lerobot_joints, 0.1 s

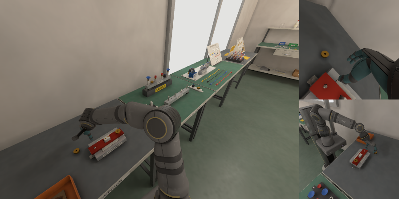R joints 32 27 62 101 -48 35 35, 532 168 103, -1 0 -100, 96 29 -1, 50, tips 12 8 104, 18 71 106, 3 71 105. Torso joints 496. Base. Camera 14 111 625, 69 -44 -58, -54 -84 0
{"j1.pos": 32.0, "j2.pos": 27.4, "j3.pos": 61.9, "j4.pos": 101.0, "j5.pos": -47.9, "j6.pos": 34.6, "j7.pos": 35.4, "grip.pos": 62, "thumb_x.pos": 12.3, "thumb_y.pos": 7.8, "thumb_z.pos": 104.2, "index_x.pos": 17.7, "index_y.pos": 70.7, "index_z.pos": 105.7, "middle_x.pos": 3.4, "middle_y.pos": 70.6, "middle_z.pos": 105.1, "t1.pos": 495.8, "forward.pos": 0.0, "left.pos": 0.0, "turn_left.pos": 0.0}

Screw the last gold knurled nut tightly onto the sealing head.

{"j1.pos": 20.2, "j2.pos": 37.9, "j3.pos": 59.6, "j4.pos": 92.7, "j5.pos": -54.0, "j6.pos": 35.7, "j7.pos": 32.1, "grip.pos": 63, "thumb_x.pos": 12.2, "thumb_y.pos": 7.9, "thumb_z.pos": 104.2, "index_x.pos": 17.7, "index_y.pos": 70.9, "index_z.pos": 105.7, "middle_x.pos": 3.5, "middle_y.pos": 70.7, "middle_z.pos": 105.1, "t1.pos": 495.8, "forward.pos": -0.1, "left.pos": 0.0, "turn_left.pos": 0.0}
